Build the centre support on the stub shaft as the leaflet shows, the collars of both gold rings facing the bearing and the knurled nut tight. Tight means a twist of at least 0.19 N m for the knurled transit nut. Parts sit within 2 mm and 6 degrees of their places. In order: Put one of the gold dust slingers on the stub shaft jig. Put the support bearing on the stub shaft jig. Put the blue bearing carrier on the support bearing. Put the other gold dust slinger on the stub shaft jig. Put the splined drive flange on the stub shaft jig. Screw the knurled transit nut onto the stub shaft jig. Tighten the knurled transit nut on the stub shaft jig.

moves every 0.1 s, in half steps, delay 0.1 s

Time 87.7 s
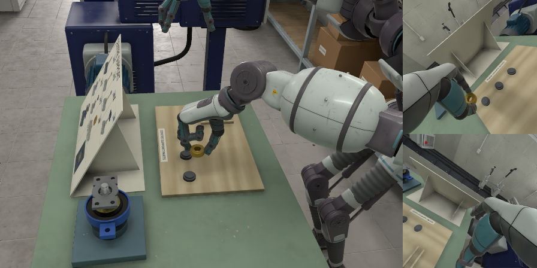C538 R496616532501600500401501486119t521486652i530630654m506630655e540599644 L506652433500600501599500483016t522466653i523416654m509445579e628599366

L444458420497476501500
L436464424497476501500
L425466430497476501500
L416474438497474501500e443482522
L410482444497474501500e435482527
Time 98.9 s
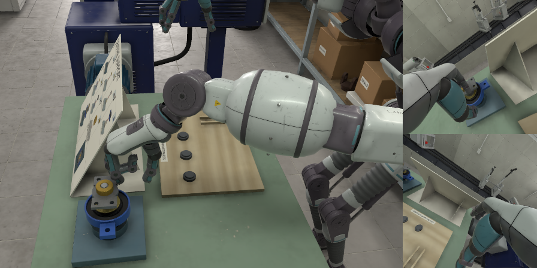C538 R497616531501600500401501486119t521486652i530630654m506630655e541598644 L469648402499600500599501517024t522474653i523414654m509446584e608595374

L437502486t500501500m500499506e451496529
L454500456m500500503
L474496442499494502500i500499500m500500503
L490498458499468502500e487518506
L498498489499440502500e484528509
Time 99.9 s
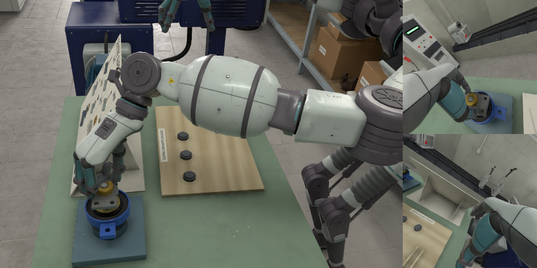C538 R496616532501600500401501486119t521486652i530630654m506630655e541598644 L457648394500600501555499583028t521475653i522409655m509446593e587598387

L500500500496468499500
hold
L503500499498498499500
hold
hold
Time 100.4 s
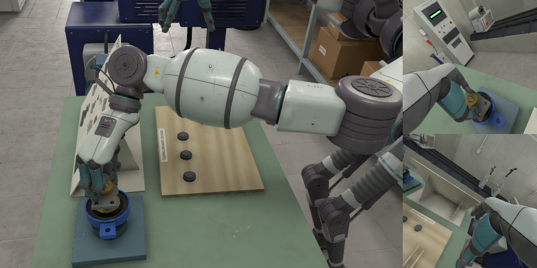C538 R496616532501600500401501486119t521486652i530630654m506630655e541598644 L457649394500600500534500594028t521475653i522409655m509446593e580597394

hold
Lt500497500i500504500
L500500500t500493500i501507500
Lt500490500i501510500
Lt500490500i501510500
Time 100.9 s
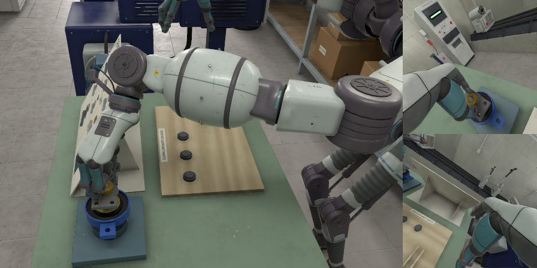C538 R496616532501600500401501486119t521486652i530630654m506630655e541598644 L457649394500600500535500594021t522471653i523414655m509446593e579597394

Lt500503500i501511500
Lt501495498i501505498m500500499
Lt501483496i502515495m500500497
Lt502471492i504522491m500501496
Lt503471492i504523492m500500496
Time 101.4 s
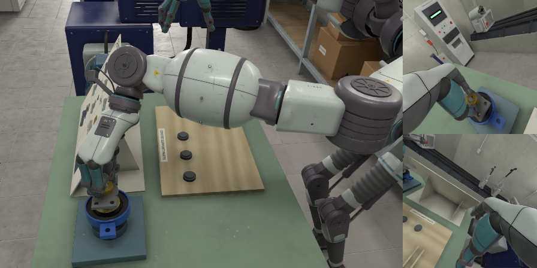C538 R496616532501600500401501486119t521486652i530630654m506630655e541598644 L457649394500600500535500594016t521469653i523420654m509446591e579597394

Lt503471491i504525491m500500496
Lm500500496
Lm500500496
Lt503472492m500500496
L500500500500516500500
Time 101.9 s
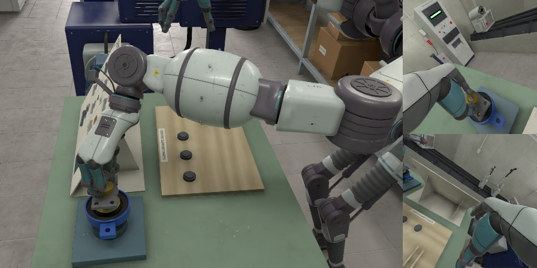C538 R496616532501600500401501486119t521486652i530630654m506630655e541598644 L457649394500600500535500594015t521468653i523420654m509446584e579597394

L500500500501538498500m500500496
L500502500501552498500
L500502500500558500500e548502462
L502502501500558500500m500498499
L502502501503558499500
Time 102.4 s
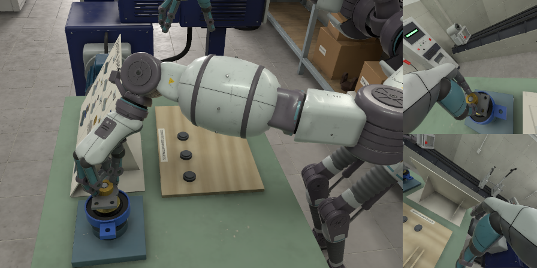C538 R496616532501600500401501486119t521486652i530630654m506630655e541598644 L457649394500600499568501573015t522468653i523420654m509446580e587598387

L500504500503558499500
L502504501502558501500
L502504501502556501500e526508482
L503504499503556499500
L503504499503558499500
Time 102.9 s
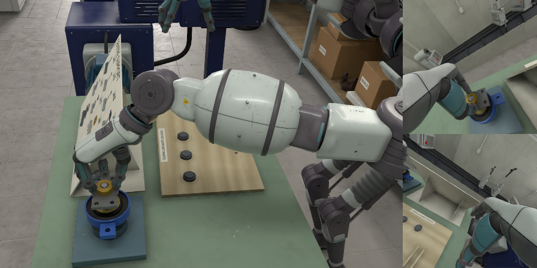C538 R496616532501600500401501486119t521486652i530630654m506630655e541598644 L457648394500600499596501528016t522467653i523419654m509444579e595600381

L502506501503558499500
L502506501501558498500
L502506501501558498500
L502506501501558496500
L502506501501558496500t498474492i505528491m500500499e468514523
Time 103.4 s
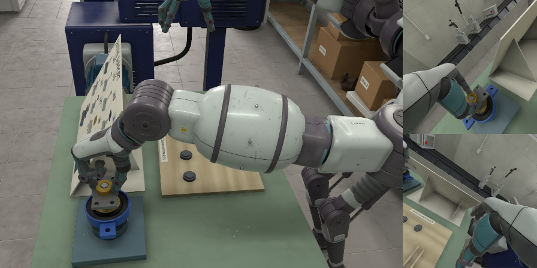C538 R496616532501600500401501486119t521486652i530630654m506630655e541598644 L457648394499600499597501476015t526466653i523418654m509444579e595605381

L501506503501558496500
L503504503501560496500t495475492
L503504503501550496500
L503504503501534498500t492476492
L500500500500488500500i505531489
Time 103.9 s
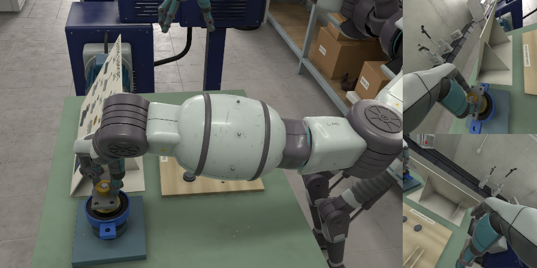C538 R496616532501600500401501486119t521486652i530630654m506630655e541598644 L457648394499600500575501434014t529466653i523418655m509444578e585608389

hold
hold
L496500492
hold
L496498492500502500500
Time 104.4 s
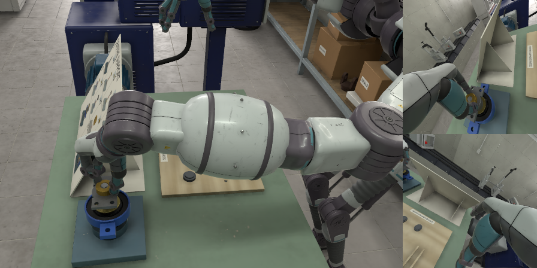C538 R496616532501600500401501486119t521486652i530630654m506630655e541598644 L457648395499600500580501440015t525467653i523419655m509444578e586608388

L497498490499508502500
L497500490499512502500
L495500490500514500500t493475492
L495498490498514499500
L497498490498514499500
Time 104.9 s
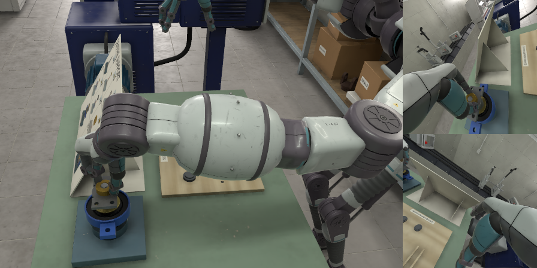C538 R497616532501600500401501486119t521486652i530630654m506630655e541598644 L457648395498600500575501433015t527466653i523419655m509444578e584608389

L497498490500512500500
L499502497500498500500t489475492
hold
hold
hold
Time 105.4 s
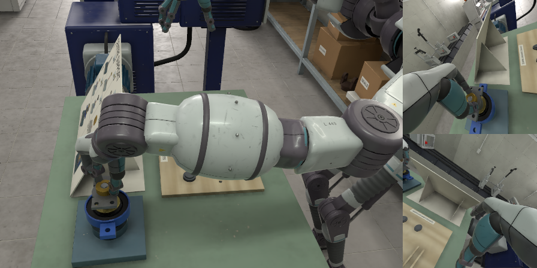C538 R497616532501600500401501486119t521486652i530630654m506630655e541598644 L457648395498600500573501432015t527466653i523419655m509444578e583608390

hold
L498502499500500500500
Lt489475491
hold
hold
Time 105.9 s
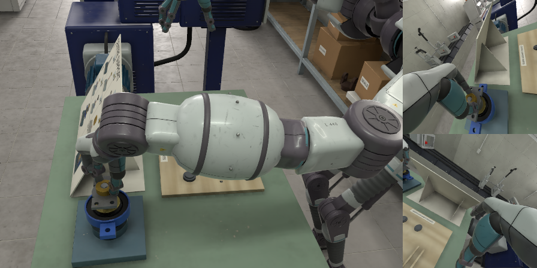C538 R497616532501600500401501486119t521486652i530630654m506630655e541598644 L457648395499600500574501433015t525466653i523419655m509444578e584609390

Lt495480494i504524492
Lt497492498i502509498
Lt500500501i500499500
Lt499500500
Lt499500500i500499500
Lt499500499
Lt498502500i499498500
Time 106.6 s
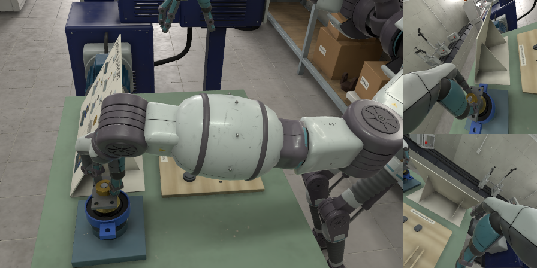C538 R496616532501600500401501486119t521486652i530630654m506630655e541598644 L457648395498600500574501432018t527469654i523417655m509444578e583608390

Lt497506500i499493500m500501504
Lt495510499i498489499m500501507
Lt496511500i498485499m500500507
Lt498508500i499488499m500500508
Li500496500m500500507
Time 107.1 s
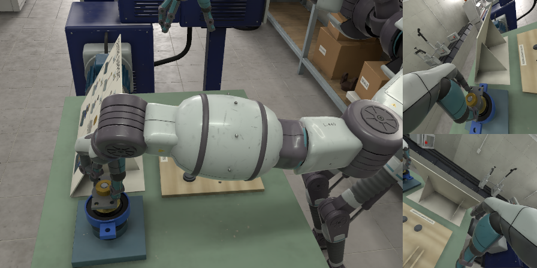C538 R496616532501600500401501486119t521486652i530630654m506630655e541598644 L457649395498600500573501432036t522480653i521402654m509445586e583609390

Li501501501m500501505
Lm500500503
hold
Li500501500
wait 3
L501490498
L499478496
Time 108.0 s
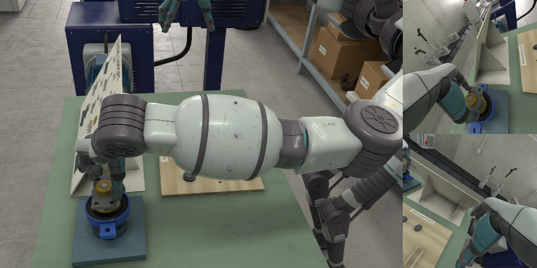C538 R496616532501600500401501486119t521486652i530630654m506630655e541598644 L457648395498600500573501432039t521483653i522401655m509445593e583609390

L501464498
L506456502
L521454506
L542456507
L563454508e559486453
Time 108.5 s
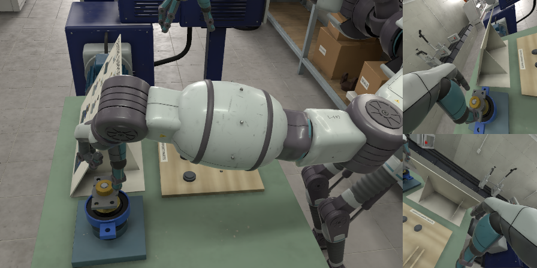C538 R496616532501600500401501486119t521486652i530630654m506630655e541598644 L459639395498600500573501432039t521483653i522402655m509445593e584605389

L577448511e571484449
L577450511e569488455
L568456512e560488464
L548470509
L530480506
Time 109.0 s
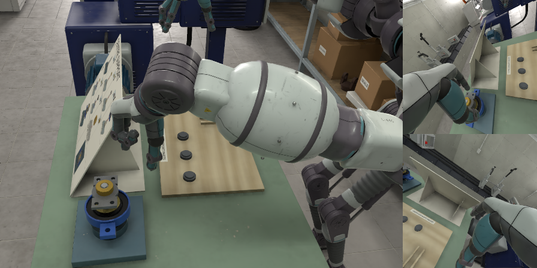C538 R497616532501600500401501486119t521486652i530630654m506630655e541599644 L477626398498600499573501432039t521483653i522402655m509445593e602602377

L514494503
hold
L500500500
hold
hold
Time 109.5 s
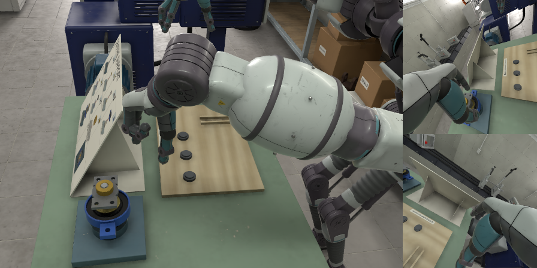C538 R496616532501600500401501486119t521486652i530630654m506630655e541598644 L481624399498600500573501432039t521483653i522402655m509445593e605601375

hold
hold
hold
hold
hold
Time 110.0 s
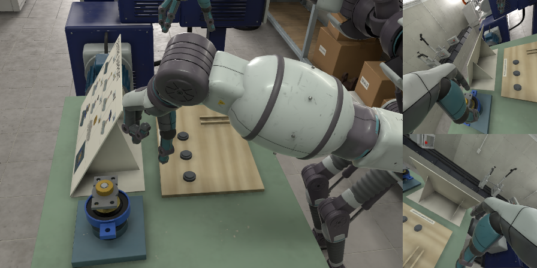C538 R496616532501600500401501486119t521486652i530630654m506630655e541598644 L481624399499600500573501432039t521483653i522402655m509445593e605601375

hold
hold
hold
hold
hold
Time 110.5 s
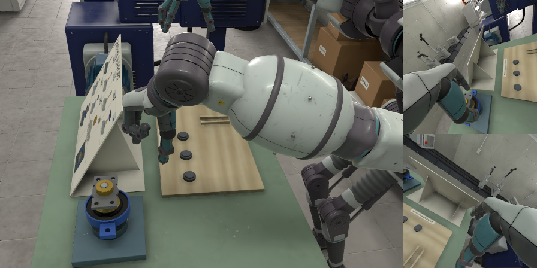C538 R496616532501600500401501486119t521486652i530630654m506630655e541598644 L481624399499600500573501432039t521483653i522402655m509445593e605601375

done
